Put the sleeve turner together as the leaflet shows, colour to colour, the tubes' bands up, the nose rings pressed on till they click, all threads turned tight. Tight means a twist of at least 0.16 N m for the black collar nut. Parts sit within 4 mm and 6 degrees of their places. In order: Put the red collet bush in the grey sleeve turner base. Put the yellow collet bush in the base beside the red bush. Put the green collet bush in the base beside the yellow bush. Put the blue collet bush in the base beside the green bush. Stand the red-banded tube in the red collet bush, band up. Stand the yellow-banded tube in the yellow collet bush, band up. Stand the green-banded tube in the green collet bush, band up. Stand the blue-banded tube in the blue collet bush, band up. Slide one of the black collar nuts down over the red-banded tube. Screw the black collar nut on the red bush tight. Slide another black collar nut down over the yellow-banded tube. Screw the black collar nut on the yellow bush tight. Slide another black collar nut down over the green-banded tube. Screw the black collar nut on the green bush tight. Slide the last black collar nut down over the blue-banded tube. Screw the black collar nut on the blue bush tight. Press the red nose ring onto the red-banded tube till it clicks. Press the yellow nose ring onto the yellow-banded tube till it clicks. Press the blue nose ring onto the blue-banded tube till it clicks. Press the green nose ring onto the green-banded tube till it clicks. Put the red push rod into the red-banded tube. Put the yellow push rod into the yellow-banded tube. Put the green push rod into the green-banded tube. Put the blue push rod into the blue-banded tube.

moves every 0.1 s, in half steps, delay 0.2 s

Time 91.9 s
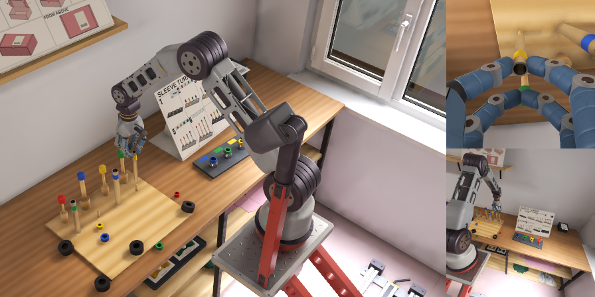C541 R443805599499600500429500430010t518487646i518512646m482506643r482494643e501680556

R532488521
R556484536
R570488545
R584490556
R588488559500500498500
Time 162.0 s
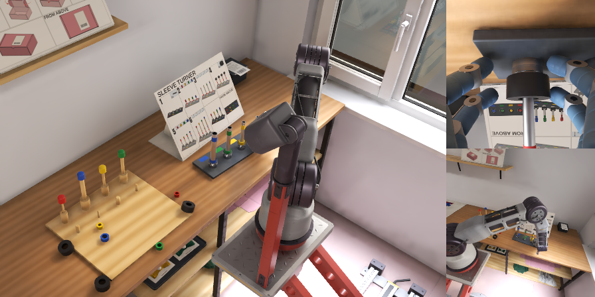C541 R564844674450571550429500430053t518466646i518534647m482536647r482467647e587712607

Rm500501500
hold
Rm500502500
R493500498
R482500494
R485500487
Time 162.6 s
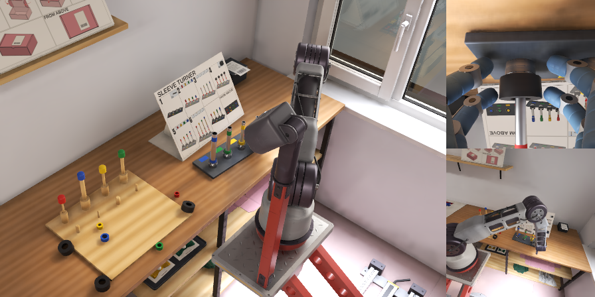C541 R563844672450571550429500430053t518466646i518534647m482533647r482466647e587711607

R503500479
R515500470
R513502462r500508499
R523502484r500509499
R547502526r500511499
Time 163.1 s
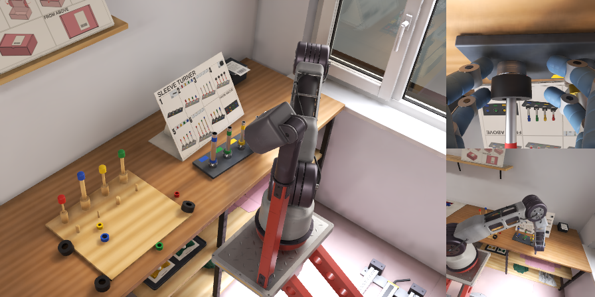C541 R563843669450571551429500430053t518466646i518534647m482533647r482460647e587710606

R546500546
R510500535r500501500
R476500520r500497500
R466500523
R471498517m500495500
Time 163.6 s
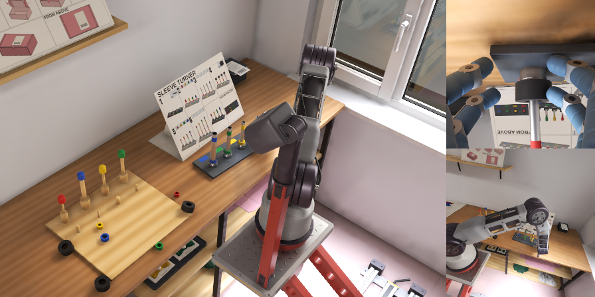C541 R569844672450571550429500429053t518466646i518534647m482537647r482469646e590712606

R479500497m500493499
R487496487500496500500t500499500i500501499r500498500
R485490497500484500500i500501499
R484482512500472500500i500501500m500500501
R484480518500466500500m500502500
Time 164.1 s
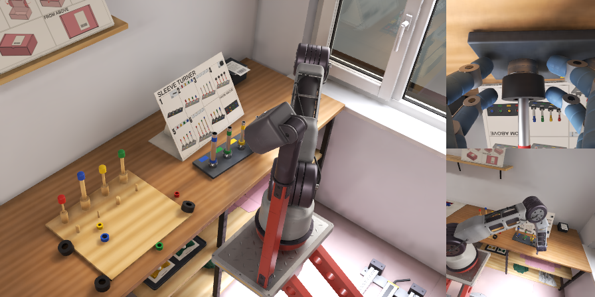C541 R563843673449570549431500428053t518466646i518534646m482533646r482466646e587711607

R485480516500466500500m500502500
R487484513500472500500m500501500
R490490509500480500500
hold
hold
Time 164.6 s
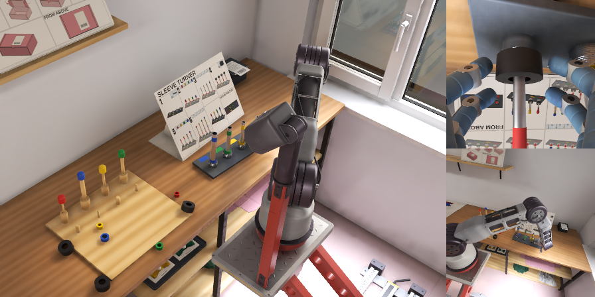C541 R559839676439571535450500413055t518465646i518535647m482535646r482465646e587712608

hold
Rt500503500i500496500m500497500r500503500
R500498500t500507500i500493500m500493500r500506500
Rt500510500i500490500m500490500r500510500
Rt500511500i500489500m500489500r500511500
Rt500505499i500491498m500493498r500506499
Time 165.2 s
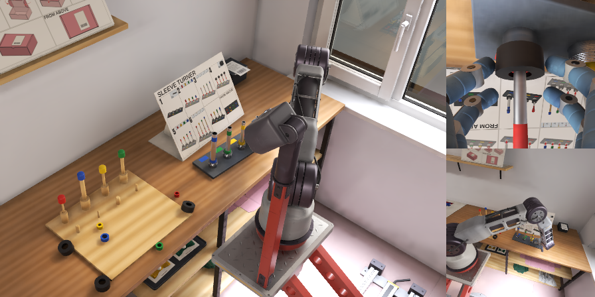C541 R559838676437571533454500411046t518469647i518531647m482531647r482468646e587713608

Rt500516494i500474491m500480492r500520493
Rt500527488i500460481m500468484r500532484
Rt500531487i500457479m500469484r500532484
R500500500500502500500t500534486i500454477m500479489r500521489
R500500500500508500500m500482491r500518491
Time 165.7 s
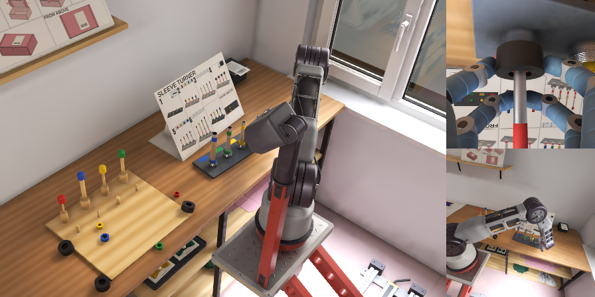C541 R559838676437571533454500411041t518472646i518528646m482505638r482494638e587713608

R500500500500518500500
R500500500500526500500
R500500500500534500500
R500498500500538500500
R500498500500540500500
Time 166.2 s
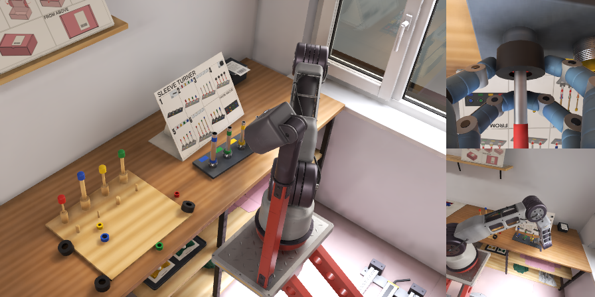C541 R559838677442570541442500418041t518472646i518528646m482504639r482494639e586711607

R498500500500540500500
R498500499500540500500
R500498498500538500500
R500498498500536500500
R500500500500532500500
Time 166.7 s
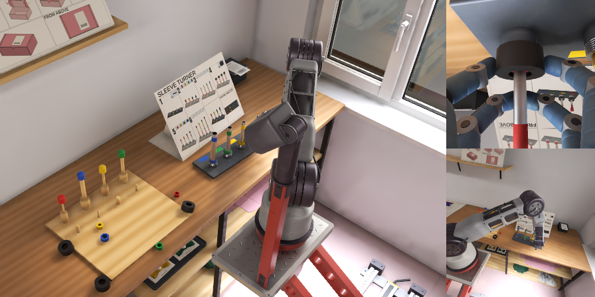C541 R559838677459570558419500442040t518472646i518528646m482504639r482494639e580706606

R500498500500524500500i500456479
R500498500
hold
hold
hold
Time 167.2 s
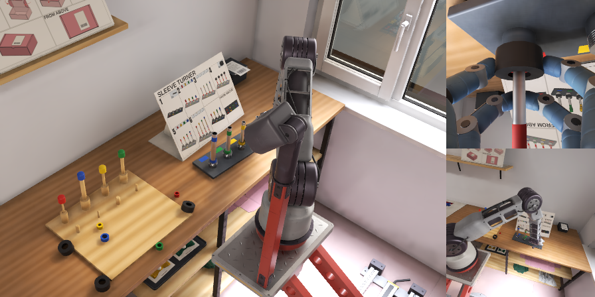C541 R560839677470571564410500457040t517471647i518527645m482504639r482494639e575705606

hold
R500498502
Rt501535485
Ri499457481
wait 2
Rt501518494i499476493m500491495r500510495
Rt500499500i500499500m500499500r500501500
Ri500500501m500501500r500499500
Ri500500501
Rt500500499i500499500
R500500500t500499500i500499499m500501500r500499500
Rt500495500i500503499m500505501r500495501
Rt500492500i500508499m500517504r500483504
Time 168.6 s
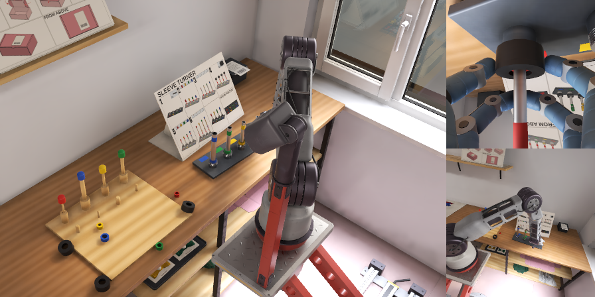C541 R560838678470571564409500458045t517469647i518530647m482506640r482492640e575704606

Rt501492500i500512500m500525506r500476505
Rt501496500i500507501m500522505r500479505
Rt501500500i500502501m500515503r500486503
Rt500502500i500498500
R502494493i500497500
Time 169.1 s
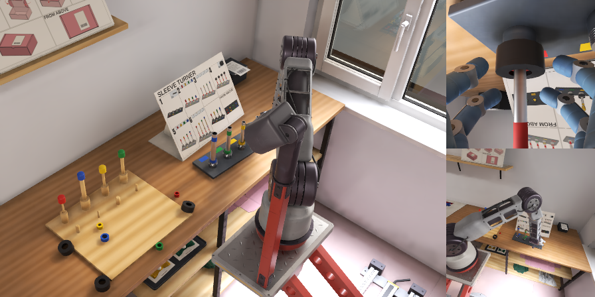C541 R560838678471571565409500458063t518461647i518540646m482531646r482469646e575704606

R506482484m500502500r500498500
R514468472t500501500
R519456458500502500500i500499500
R521444443498504500500t500498500i500502500m500504500r500497500
R518434428492506502500r500497500
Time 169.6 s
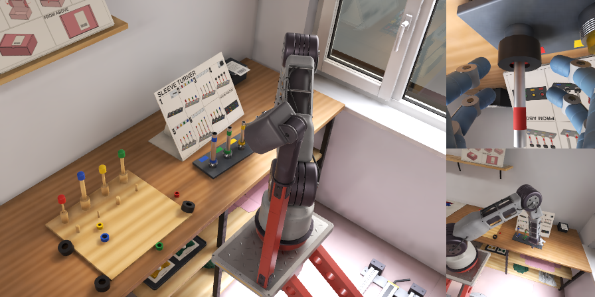C541 R562832672471570565409500459058t518463647i518537646m482536647r482464647e576698602

R506434416484508504500m500503500
R490440408474512504500
R471454406468516506500
R457466408466518506500
R450480413464520505500
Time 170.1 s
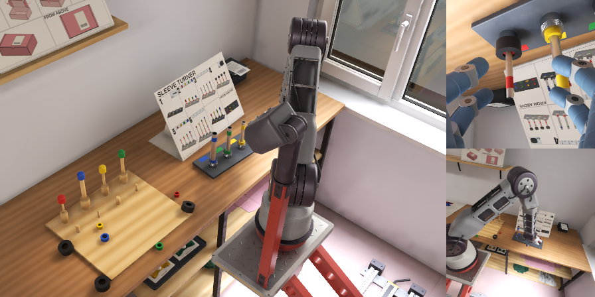C541 R563818654474577558406493466062t518461647i518539646m482539647r482461647e576682591

R445486419464522503500
R443492425467524500500
R439496428468526497500
R438500431470526495500
R436502431473528492500
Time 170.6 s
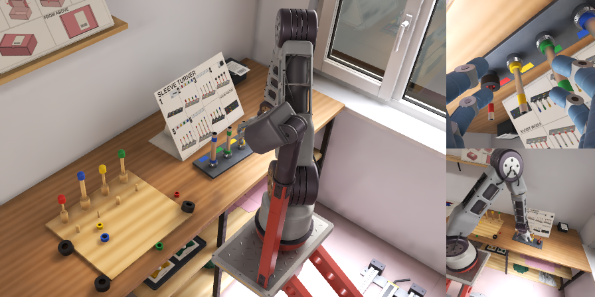C541 R550814632480590538402484488062t518461647i518539646m482539647r482461647e565669578

R434506432477530491500
R432508430481532488500
R434510432487532487500
R437510437492530485500
R443510442497528486500
